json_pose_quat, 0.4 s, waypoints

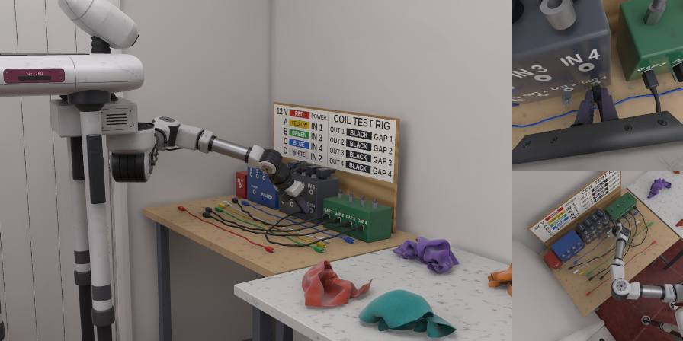R 854 151 57, 62 12 -78, 18 -98 -1, 15. Base. Camera -157 -1826 617, 38 90 -19, 92 -39 0
{"arm": {"position": [0.854, 0.151, 0.057], "rotation": [0.033, -0.939, -0.085, -0.331], "gripper": 0.015}, "base": [0.000, 0.000, 0.000]}

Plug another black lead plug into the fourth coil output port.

{"arm": {"position": [0.867, 0.154, 0.055], "rotation": [0.032, -0.938, -0.084, -0.334], "gripper": 0.000}}
